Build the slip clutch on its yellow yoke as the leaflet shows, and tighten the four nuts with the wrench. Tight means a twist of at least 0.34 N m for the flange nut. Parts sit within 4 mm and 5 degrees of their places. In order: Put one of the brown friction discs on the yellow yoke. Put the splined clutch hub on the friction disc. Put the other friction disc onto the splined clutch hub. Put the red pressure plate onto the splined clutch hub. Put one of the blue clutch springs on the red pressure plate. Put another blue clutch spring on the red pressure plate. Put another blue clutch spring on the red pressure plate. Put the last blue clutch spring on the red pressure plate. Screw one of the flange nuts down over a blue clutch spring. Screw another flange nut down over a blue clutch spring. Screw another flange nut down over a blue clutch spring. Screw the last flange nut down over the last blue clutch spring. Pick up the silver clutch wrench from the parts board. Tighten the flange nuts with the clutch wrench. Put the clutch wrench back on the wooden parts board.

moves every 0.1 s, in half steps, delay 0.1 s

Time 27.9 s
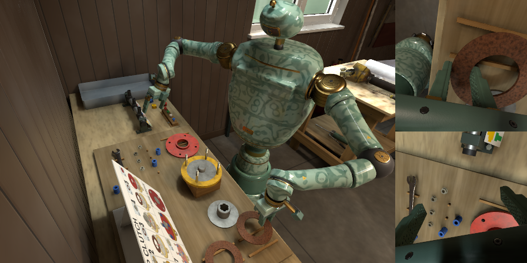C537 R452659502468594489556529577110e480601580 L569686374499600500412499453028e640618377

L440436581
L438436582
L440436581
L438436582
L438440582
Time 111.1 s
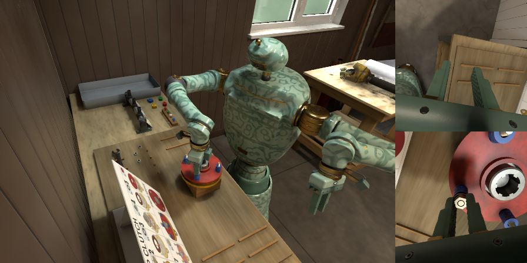C537 R512666407502600498553500585016e484608475 L602654358489594467413475458032e676624386

R498500501500616500500
R499500503502616499500
R499498503503616501500
R499498503502614499500e523456500
R499498503500614500500e519466501
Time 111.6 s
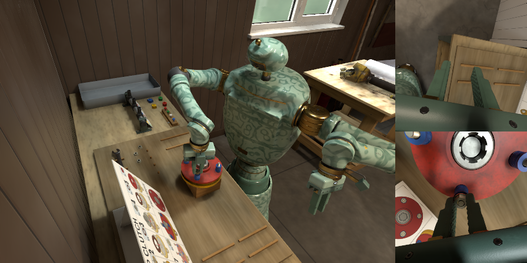C537 R512666406502600499600498494016e488598475 L602654358489594467413475458032e676624386

R499498503501616502500e512482500
R501500502502614499500e505496497
R501500502500614500500e502498499
R501500502501614502500e502500499
R501500502500614500500e500500500
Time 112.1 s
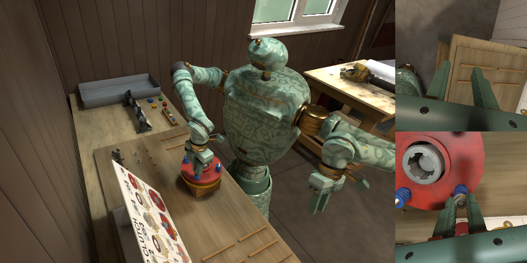C537 R512666407502600498543498410016e490595475 L602654358489594467413475458032e676623386

R501500502500614500500
R501500502500590500500
R501500502500544500500
hold
hold
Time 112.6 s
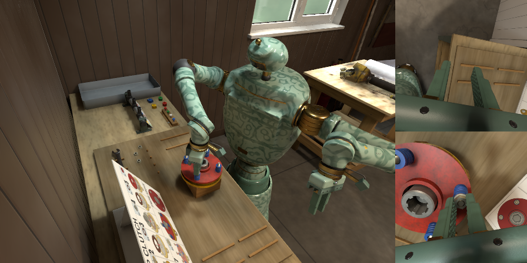C537 R512666407501600499472499404016e492592475 L602654358489594467413475458032e676624386

hold
R502500499500500500512
hold
hold
hold
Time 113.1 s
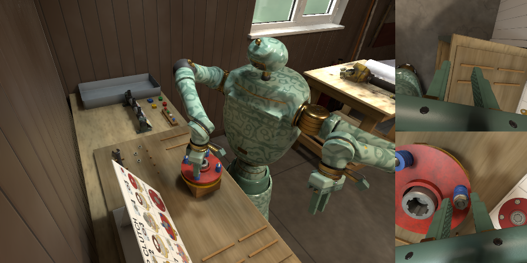C537 R512667406501600499472499404028e493593475 L602654358489594467413475458032e676624386

R499498503500474500500
R499498503500428500500
R501500502500394500500
R500500500500384500500
R500498500500382500500
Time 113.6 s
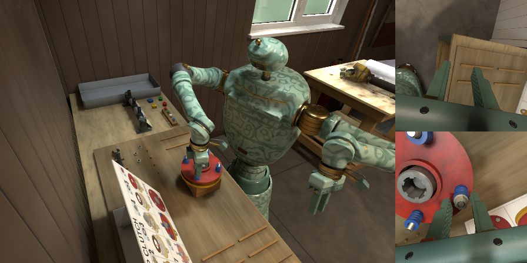C537 R512666407502600499539498408028e488599475 L602654358489594467413475458032e676624386

R498498501500384500500
R501500502500382500500
R501500502500382500500
R500500500500384500500
R500500500500384500500
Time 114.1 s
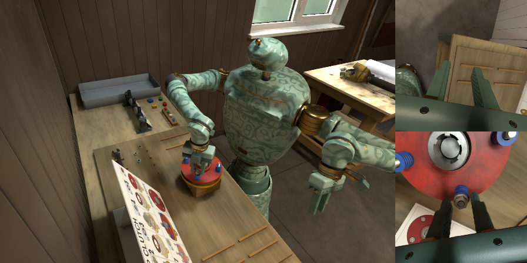C537 R511666407502600499600498492028e483610475 L602654358489594467413475458032e676624386

R501500502500382500500
R501500502500382500500
R501500502500384500500
R500500500498384501500
R502500499498384501500
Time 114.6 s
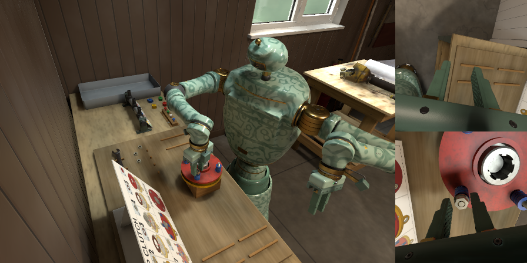C537 R511666407503600499554500584028e482621474 L602654358489594467413475458032e676624386

R501500502500382500500
R501500502500382500500
R501500502500382500500
R501498502498384501500e509542492
R501498502498384501500
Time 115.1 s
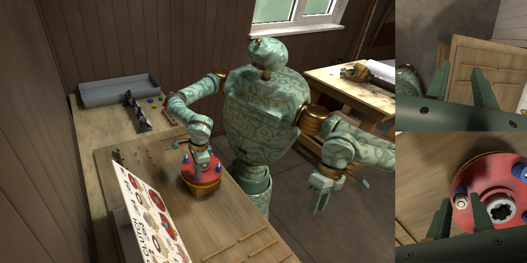C537 R511666407503600499449502586028e484631472 L602654358489594467413475458032e676624386

R500500500500384500500e510526494
R500500500500382500500e505510497
R499500503500384500500e500500500
R499500503500384500500e498498501
R500498500498408501500
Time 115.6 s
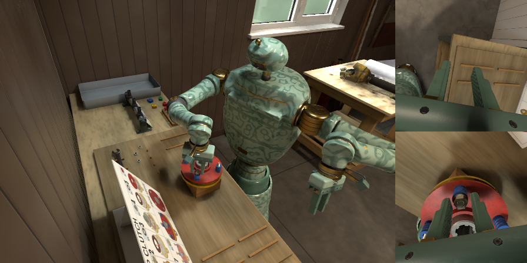C537 R511666407502600500400502496028e485634472 L602654358489594467413475458032e676624386

R500498500498454501500
R501500502500488500479
R501500502
hold
hold
R498500501500528500500
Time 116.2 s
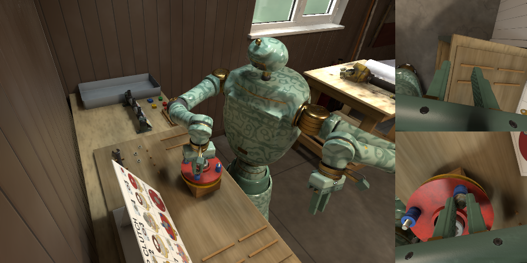C537 R511666407502600499403502475016e485635472 L602654358489594467413475458032e676624386

R498500501500574500500
R498500501500604500500
R498500501500616500500
R498500501501618502500
R498500501503620501500
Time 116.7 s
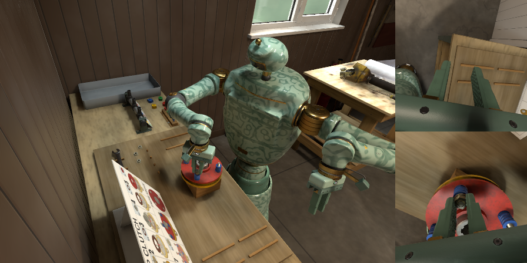C537 R511666407502600499414503551016e483626473 L602654358489594467413475458032e676624386

R498500501502618499500
R498500501500618500500
R498500501501618502500
R498500501501618502500
R498500501500618500500
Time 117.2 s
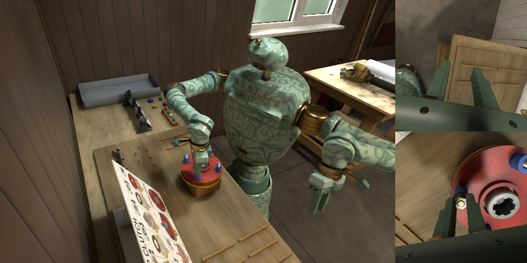C537 R511666407502600499505501600016e483616475 L602654358489594467413475458032e676624386

R498500501500618500500
R498500501503618501500
R498500501502618499500
R498500501500618500500
R498500501501618502500
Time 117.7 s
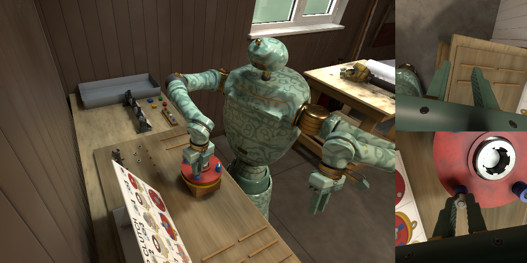C537 R512666407502600499591498541016e485605475 L602654358489594467413475458032e676624386

R499500503500618500500
R499500503500618500500e524454498
R499500503502618499500
R499500503502618499500e516478495
R500500500503616501500e503500498
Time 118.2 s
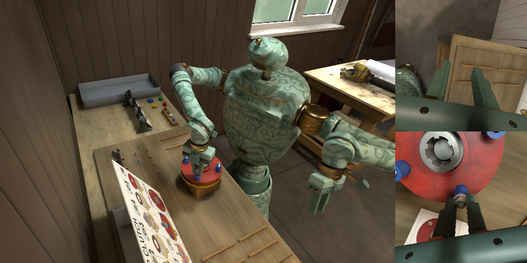C537 R512667407502600498578497438016e490596475 L602654358489594467413475458032e676623386

R500500500501616502500e499506498
R500500500500618500500e501502497
R501500502500618500500
R500500500500592500500
R500500500500544500500
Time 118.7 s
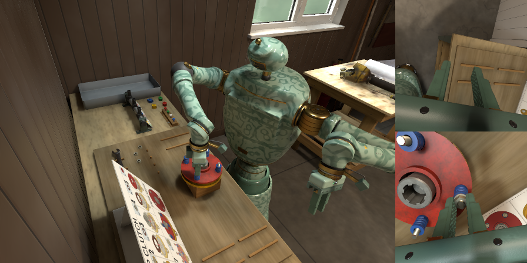C537 R512667407502600499483499401016e492594475 L602654358489594467413475458032e676624386

hold
hold
R500500500500500500512
hold
hold
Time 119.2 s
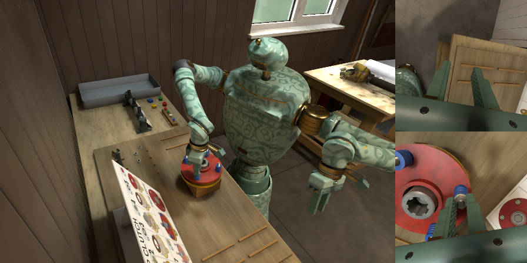C537 R512667406502600499472499404028e492593475 L602654358489594467413475458032e676624386

hold
R501498502500492500500
R501500502500452500500
R501500502500408500500
R500498500500386500500
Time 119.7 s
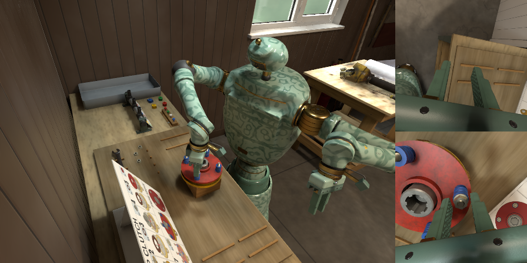C537 R512667407502600499496499400028e490597475 L602654358489594467413475458032e676624386

R498498501498382501500
R501500502498384501500
R501500502500384500500
R500498500500382500500
R500498500500382500500
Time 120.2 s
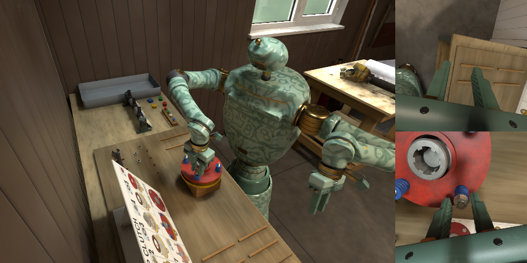C537 R512666407502600499587498450028e484608475 L602654358489594467413475458032e676624386

R501500502500382500500
R501500502500384500500
R500500500500384500500
R500500500500384500500
R501500502498384501500
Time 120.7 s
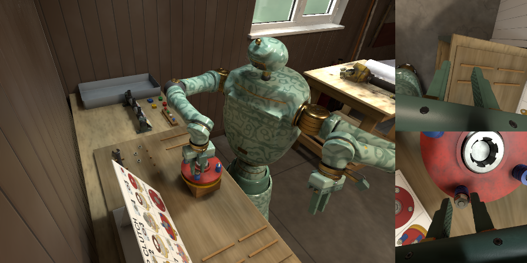C537 R511666407503600499584498554028e483618474 L602654358489594467413475458032e676624386

R501500502498382501500
R501500502500384500500
R502500499501384502500
R502500499500382500500
R501498502500382500500e509544492
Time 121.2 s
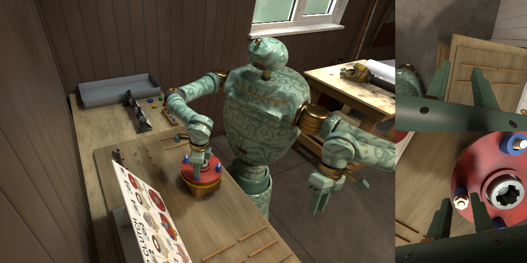C537 R511666407502600499491501600028e483628473 L602654358489594467413475458032e676623386

R499498503498382501500
R501500502498382501500
R500500500500384500500e505514497
R500500500500384500500e500500500
R499500503500382500500e498500501
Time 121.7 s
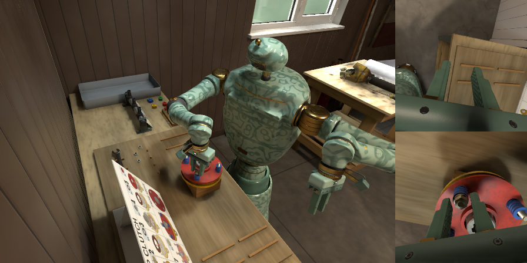C537 R511666407502600499408502538028e485635472 L602654358489594467413475458032e676624386

R499498503500390500500e500500500
R501498502500432500500
R500500500500474500479
hold
R498500501
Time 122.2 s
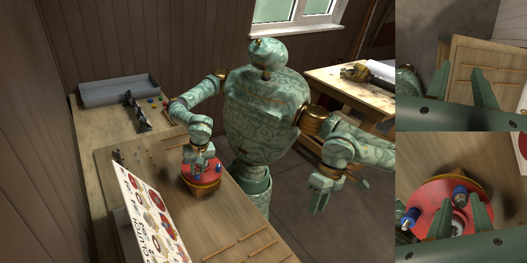C537 R511666407502600499403502475016e485635472 L602654358489594467413475458032e676624386

hold
R498500501500510500500
R498500501500550500500
R498500501500592500500
R498500501500612500500
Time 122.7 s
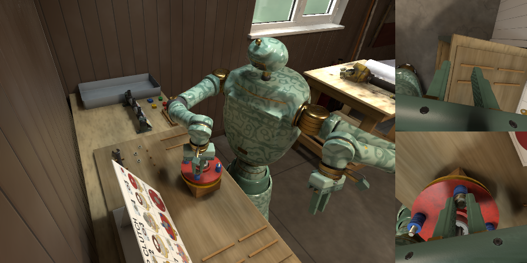C537 R511666407503600499400503510016e484632472 L602654358489594467413475458032e676624386

R498500501501618502500
R498500501501618502500
R498500501501618502500
R498500501501620502500
R498500501500620500500
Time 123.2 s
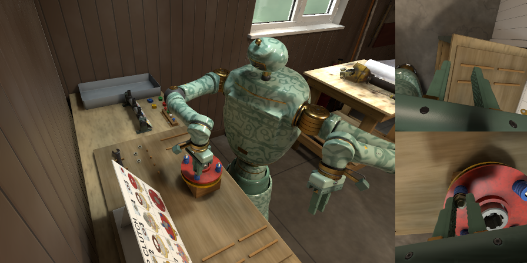C537 R511666407502600499462502593016e482621474 L602654358489594467413475458032e676624386

R498500501500620500500
R498500501501620502500
R498500501502620499500
R498500501502618499500
R498500501503618501500
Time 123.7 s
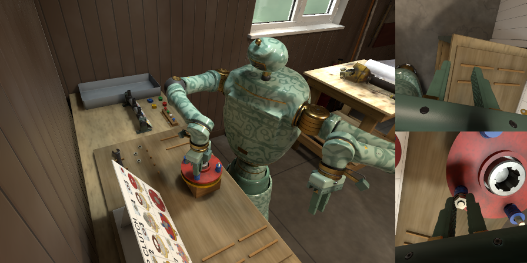C537 R512667407502600498565500576016e483611475 L602654358489594467413475458032e676624386

R498500501503618501500
R498500501501618502500
R498500501501618502500
R499500503500618500500
R499500503500618500500
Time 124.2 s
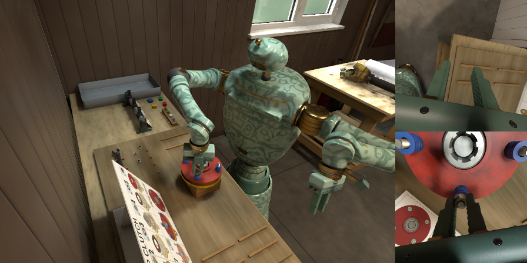C537 R512667407502600498597498477016e487600475 L602654358489594467413475458032e676624386

R499500503500618500500
R500500500500618500500e513484495
R500500500503618501500e504498500
R500500500502618499500e500502500
R500500500500618500500e504494500
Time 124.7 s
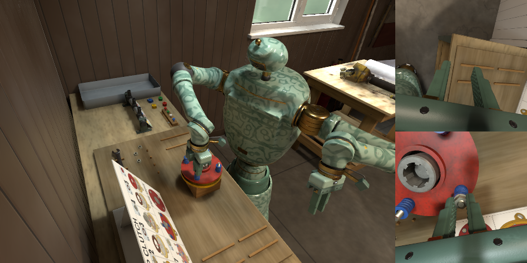C537 R512667407502600499524499403016e490596475 L602654358489594467413475458032e676624386

R500500500500608500500
R500500500500570500500
hold
hold
hold
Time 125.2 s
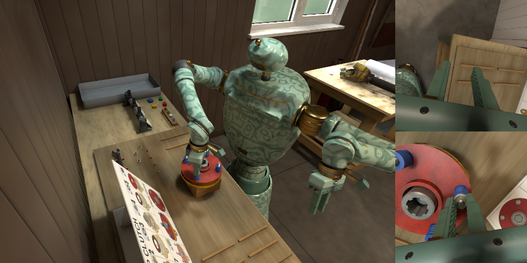C537 R512667407502600499472499404016e492594475 L602654358489594467413475458032e676624386

R500500500500500500512
hold
hold
hold
R501498502500474500500
R501500502500430500500
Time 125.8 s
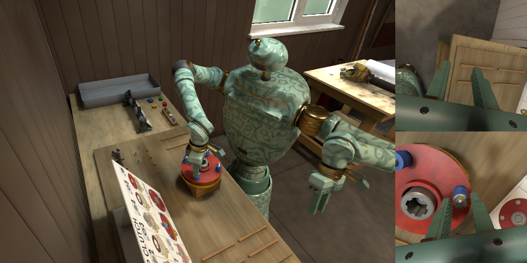C537 R512667406502600499474499403028e491594475 L602654358489594467413475458032e676624386

R500500500500400500500
R500500500500388500500
R501498502498386501500
R501498502498386501500
R501500502500388500500
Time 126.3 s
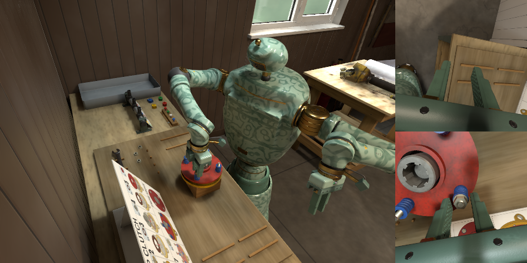C537 R512667407502600499563498422028e485604475 L602654358489594467413475458032e676624386

R500500500500388500500
R500500500500388500500
R498500501500386500500
R501500502500388500500
R501500502500388500500
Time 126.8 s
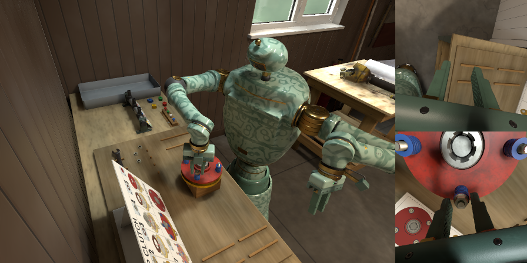C537 R511667407502600499599498516028e483615475 L602654358489594467413475458032e676624386

R501500502500386500500
R500500500498388501500
R501500502498388501500
R503498501500388500500
R502498499501388502500
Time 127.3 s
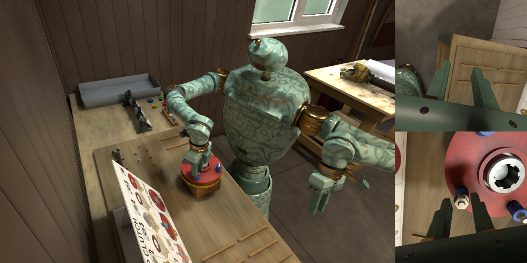C537 R511667407502600499536500593028e482624474 L602654358489594467413475458032e676624386

R500500500500386500500
R499500503500388500500e509542495
R501500502498388501500
R503500501498412501500
R500500500500456500500
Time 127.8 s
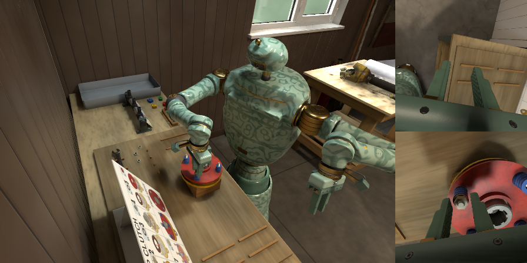C537 R511667407502600499439502579028e485634472 L602654358489594467413475458032e676624386

R498498501500490500479
hold
hold
hold
R501500502500526500500
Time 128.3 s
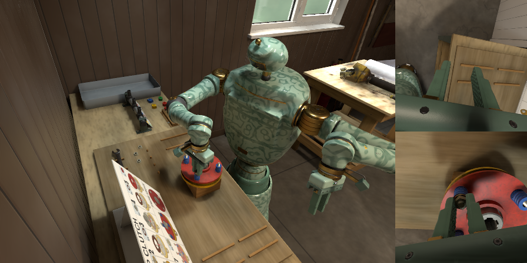C537 R511667407502600499431502572016e485634472 L602654358489594467413475458032e676624386

R501500502500572500500
R501500502500606500500
R501500502500616500500e493466504
R501500502500618500500
R501500502500618500500
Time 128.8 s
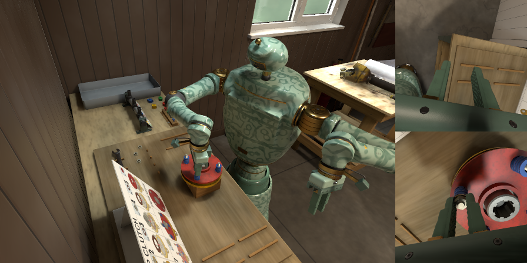C537 R511667407502600498501501600016e483626474 L602654358489594467413475458032e676623386

R502500499502618499500
R502500499502618499500
R502500499500618500500
R502500499500618500500
R500500500500616500500
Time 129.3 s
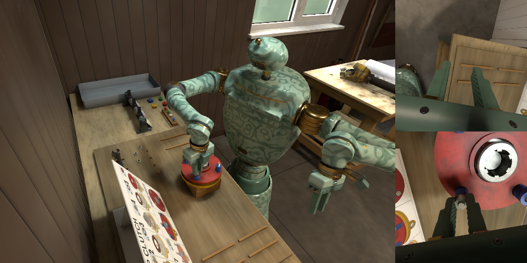C537 R511667407502600499590499544016e483615475 L602654358489594467413475458032e676623386

R500500500500616500500
R500500500502618499500
R500500500500618500500
R499500498500618500500
R499500498500616500500
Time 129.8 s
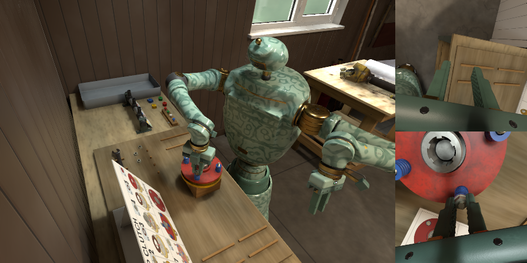C537 R512667407502600499581498441016e486604475 L602654358489594467413475458032e676623386

R499500498500616500500
R500500500500616500500
R500500500500592500500
R498500501501544502500
hold
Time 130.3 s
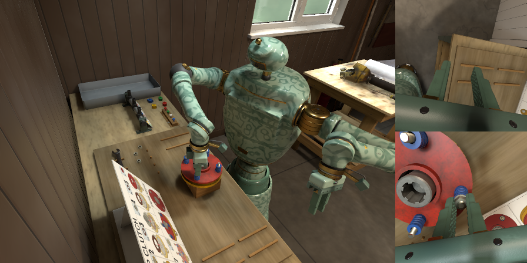C537 R512667407502600499500499400016e490597475 L602654358489594467413475458032e676623386

R498500501500502500500
hold
hold
R498500501500500500512
hold
hold
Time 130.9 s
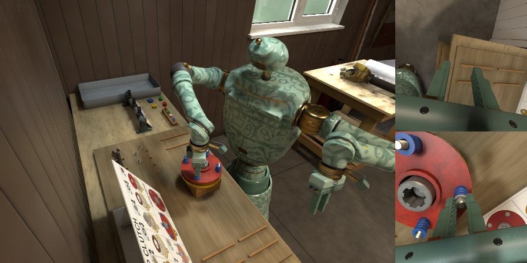C537 R512667407502600499498499400028e490597475 L602654358489594467413475458032e676623386

hold
R501488502500498500500
R498468504500494500500
R478464515500474500500
R448480534500440500500
